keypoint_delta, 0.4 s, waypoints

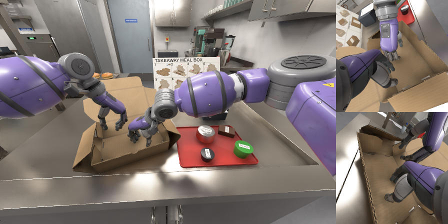R -110 359 309, 0 100 0, -92 -1 38, 45, tips 15 17 124, 21 76 125, 4 77 125, -13 77 122. L -216 291 324, -31 94 -14, -86 -34 -39, 25, tips 15 -27 124, 21 -67 125, 4 -67 125, -13 -68 122. Base. Head -14 34. Camera 1273, 0 56 83, 100 0 0

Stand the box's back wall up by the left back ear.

R500506501498499500507500496t500500500i500500500m500501499r500500500 L459501484505501501497498498t500500500r500500500 B500500500
